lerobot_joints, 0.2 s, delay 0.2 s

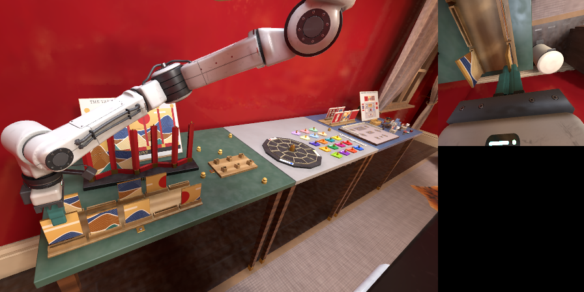R joints -42 62 -98 72 65 -74 29, 478 569 109, 1 0 -100, -100 -1 -1, 4. Torso joints 600. Base. Camera -22 456 570, 72 -51 -47, -52 -85 13
{"j1.pos": -42.4, "j2.pos": 62.4, "j3.pos": -98.5, "j4.pos": 71.9, "j5.pos": 65.1, "j6.pos": -74.5, "j7.pos": 29.1, "grip.pos": 4, "t1.pos": 599.9, "forward.pos": 0.0, "left.pos": 0.0, "turn_left.pos": 0.0}

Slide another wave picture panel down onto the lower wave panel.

{"j1.pos": -33.6, "j2.pos": 68.1, "j3.pos": -95.8, "j4.pos": 87.1, "j5.pos": 67.8, "j6.pos": -83.2, "j7.pos": 34.5, "grip.pos": 0, "t1.pos": 599.5, "forward.pos": 0.1, "left.pos": -0.2, "turn_left.pos": 0.0}
